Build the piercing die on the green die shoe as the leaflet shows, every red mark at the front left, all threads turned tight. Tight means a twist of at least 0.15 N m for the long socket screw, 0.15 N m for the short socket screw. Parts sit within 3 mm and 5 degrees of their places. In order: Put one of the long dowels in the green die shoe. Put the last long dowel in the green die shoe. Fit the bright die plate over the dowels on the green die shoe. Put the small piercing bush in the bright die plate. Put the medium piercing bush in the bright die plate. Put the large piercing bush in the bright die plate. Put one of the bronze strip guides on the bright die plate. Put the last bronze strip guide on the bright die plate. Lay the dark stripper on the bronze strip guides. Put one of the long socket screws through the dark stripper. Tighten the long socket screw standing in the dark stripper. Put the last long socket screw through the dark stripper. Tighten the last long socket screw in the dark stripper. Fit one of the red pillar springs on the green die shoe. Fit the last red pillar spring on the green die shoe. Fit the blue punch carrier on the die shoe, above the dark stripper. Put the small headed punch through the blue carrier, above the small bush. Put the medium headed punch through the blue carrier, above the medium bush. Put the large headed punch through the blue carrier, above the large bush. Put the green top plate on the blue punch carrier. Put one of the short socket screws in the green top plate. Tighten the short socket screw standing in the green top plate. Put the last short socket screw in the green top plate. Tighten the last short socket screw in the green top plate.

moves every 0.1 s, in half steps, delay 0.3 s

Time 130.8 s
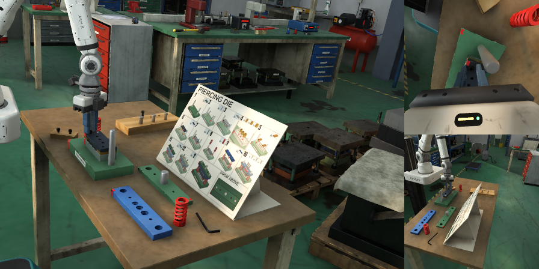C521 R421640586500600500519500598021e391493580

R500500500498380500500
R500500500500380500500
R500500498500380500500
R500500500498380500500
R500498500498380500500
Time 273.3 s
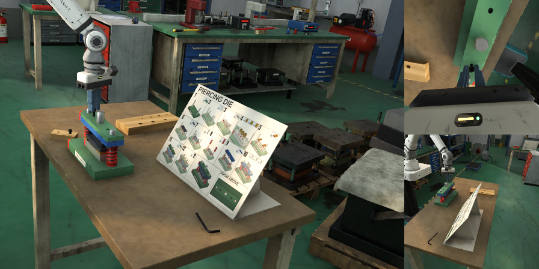C521 R423622588500600500444500417012e358500567

hold
R500506500
hold
hold
R500506500500548500500
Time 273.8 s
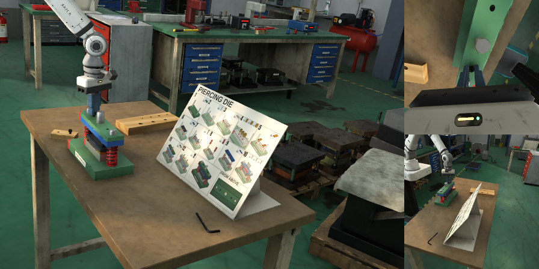C521 R423625588500600500445500417012e360501567

R500506500500596500500
R500506500500614500500
R500506500500614500500
R500506500500616500500
R500506500502616500500
R502506500502616500500
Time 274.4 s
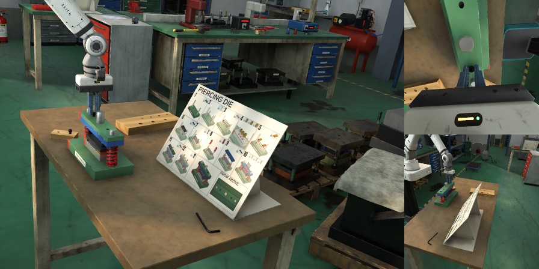C521 R423625588500600500405500468012e360501567

R502506500500616500500
R502506500500616500500
R502506500500616500500
R502506500500616500500
R502506500500616500500
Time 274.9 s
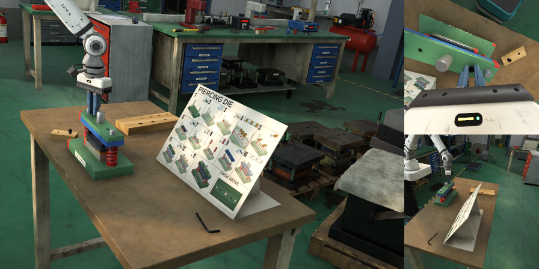C521 R423625588500600500434500575012e360501567

R502506500500616500500
R502506500500616500500
R502506498500618500500
R502506498500618500500
R502504498500616498500
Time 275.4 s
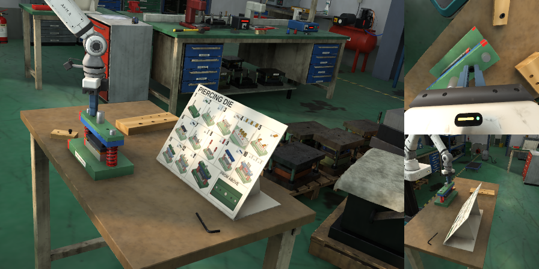C521 R423625588500600500525500597012e360501567

R502504498500616498500
R502504498500616500500
R502504498500616500500
R502504498500616498500
R502504498500616498500
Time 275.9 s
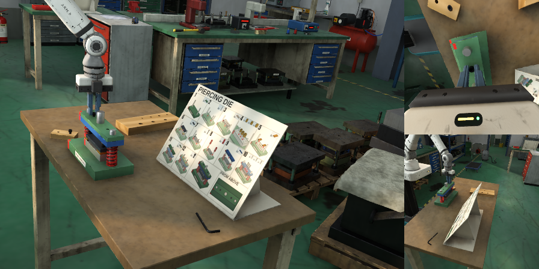C521 R423625588500600500597500524012e360502567

R500504498500616500500
R500504498500608500500
R500504498500568500500
R500504498500526500500
hold
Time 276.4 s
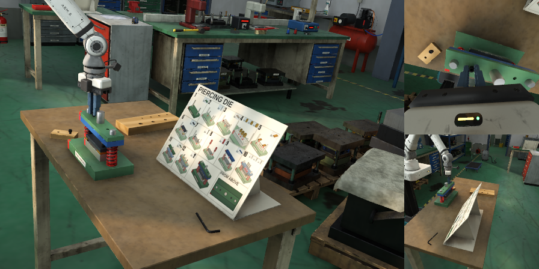C521 R423625588500600500561500421012e360501567

hold
R500504498500500500510
R500504498500492500509
R500504500500450500500
R500502500500406498500
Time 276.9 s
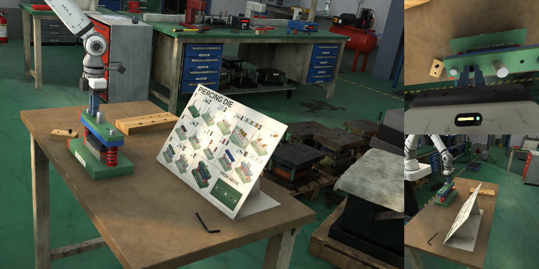C521 R423625588500600500553500415013e360502567

R500500500500384498500
R498498500500380500500
R500498500500380500500
R500500500500380500500
R500500500498380500500
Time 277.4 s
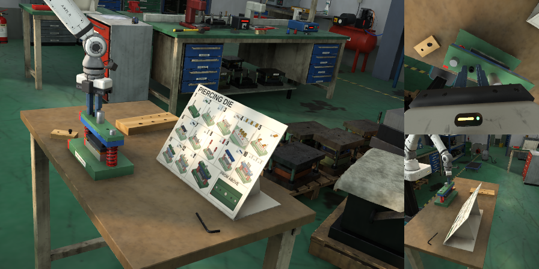C521 R423626588500600500599500490021e360502567

R500500500498380500500
R500500500500380500500
R500500500500380500500
R500500500500380500500
R500500500498380500500
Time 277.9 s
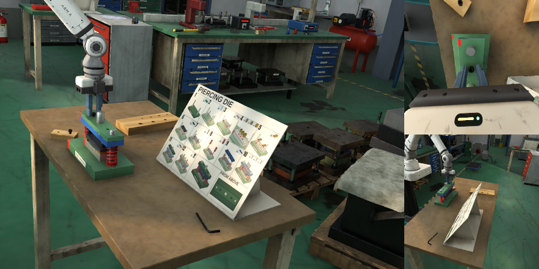C521 R423626588500600500552500585021e360502567

R498500500498380500500
R498498500500380500500
R500498500500380500500
R500500500500380500500
R500500500498380500500
